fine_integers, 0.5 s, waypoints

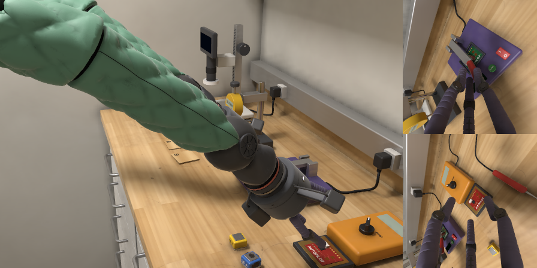R 732 -253 110, 69 4 -73, -36 -85 -39, 58. L 759 20 98, 74 -2 -68, -36 -86 -37, 16. Camera 357 -755 539, 29 86 -41, 95 -32 0
73158,-25310,11022,-26140,7293,-10210,5810,75856,2028,9848,-26062,7330,-11540,1575

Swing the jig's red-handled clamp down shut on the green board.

73150,-25298,11016,-26139,7295,-10210,5810,75503,2098,8930,-26098,7332,-11418,3442
